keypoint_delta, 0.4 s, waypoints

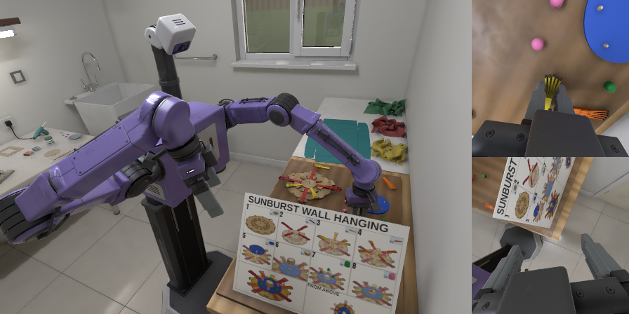R -83 386 478, 31 95 3, 11 0 -99, 94. L 374 747 734, 0 100 0, 99 0 -15, 19. Base. Camera 791, -5 52 85, 100 9 0

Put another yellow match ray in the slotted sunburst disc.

R499500500 L486473583479501494522501505 B500500500
